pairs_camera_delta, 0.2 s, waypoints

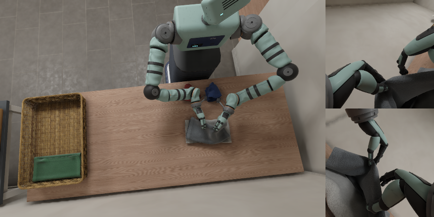R 246 101 1113, 16 84 52, 13 51 -85, 57, tips 13 5 105, 18 75 106, 3 75 105. L 313 118 1055, -37 76 54, 35 -42 84, 3, tips 13 -28 106, 16 -44 106, 4 -44 106. Base. Camera 1186, -1 -20 -98

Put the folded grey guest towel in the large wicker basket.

R: position x=-2 y=+8 z=+1 rotation rx=-0.5 ry=+0.1 rz=+0.1 grip=-6 thumb thumb_x=+0 thumb_y=+3 thumb_z=-1 index index_x=+0 index_y=-6 index_z=-1 middle middle_x=+0 middle_y=-5 middle_z=+0 | L: position x=+0 y=+0 z=+0 grip=-3 thumb thumb_x=+2 thumb_y=-20 thumb_z=-7 index index_x=+0 index_y=+12 index_z=-5 middle middle_x=+1 middle_y=+7 middle_z=-3 | base forward=+0 left=+0 turn_left=+0.0
